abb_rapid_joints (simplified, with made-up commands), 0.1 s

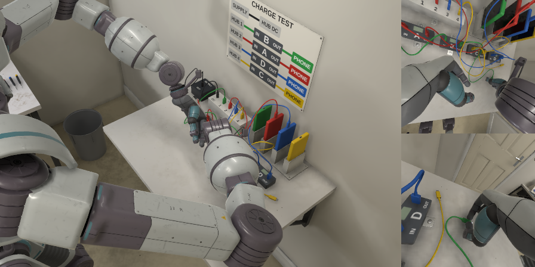R joints 72 35 -89 96 57 -114 172, 588 -202 812, 2 -1 -100, -30 -95 1, 0, tips 24 43 133, 28 70 135, 9 54 88. L joints 98 43 -116 102 116 -34 80, 584 -1 932, -47 -81 -36, -56 -5 83, 10, tips 21 -37 153, 23 -79 155, 8 -55 93. Torso joints 543. Base. Camera 73 -696 1882, 41 55 -73, 80 -60 0
T_ROB_R: MoveAbsJ [72.3,34.6,-88.5,96.0,56.5,-114.1,171.7], v10, fine, tool0;
T_ROB_R: g_MoveTo 0.0;
T_ROB_R: Set_thumb [24.3,43.1,133.3];
T_ROB_R: Set_index [27.6,69.6,134.8];
T_ROB_R: Set_middle [8.8,54.1,88.5];
T_ROB_L: MoveAbsJ [98.4,42.6,-116.3,101.7,115.6,-33.7,79.7], v10, fine, tool0;
T_ROB_L: g_MoveTo 10.0;
T_ROB_L: Set_thumb [21.4,-36.5,153.2];
T_ROB_L: Set_index [23.5,-79.1,155.2];
T_ROB_L: Set_middle [8.4,-54.8,93.2];
Set_torso [542.7];
Set_base [0.0,0.0,0.0];

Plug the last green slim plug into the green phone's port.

T_ROB_R: MoveAbsJ [73.5,36.2,-91.9,100.9,50.3,-113.1,168.9], v200, fine, tool0;
T_ROB_R: g_MoveTo 0.3;
T_ROB_R: Set_thumb [24.3,49.1,131.0];
T_ROB_R: Set_index [28.6,64.6,132.8];
T_ROB_R: Set_middle [8.8,54.1,84.5];
T_ROB_L: MoveAbsJ [98.4,42.5,-116.3,101.6,115.5,-33.7,79.8], v10, fine, tool0;
T_ROB_L: g_MoveTo 10.1;
T_ROB_L: Set_thumb [21.6,-36.2,153.9];
T_ROB_L: Set_index [23.4,-78.9,155.2];
T_ROB_L: Set_middle [8.4,-54.7,93.2];
Set_base [-0.1,-0.2,0.0];
